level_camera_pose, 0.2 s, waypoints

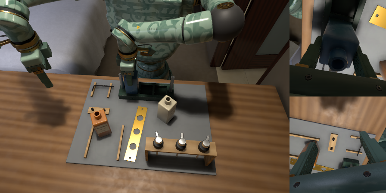R -330 461 416, 0 100 -1, -34 1 94, 76. L -65 578 506, 0 100 0, -9 0 -100, 52. Base. Camera 695, -1 82 58, 100 1 0
R418615354500600499466501594076 L484645376500600500491500400052 B500500500

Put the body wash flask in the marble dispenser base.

L484646376500600500491500400041
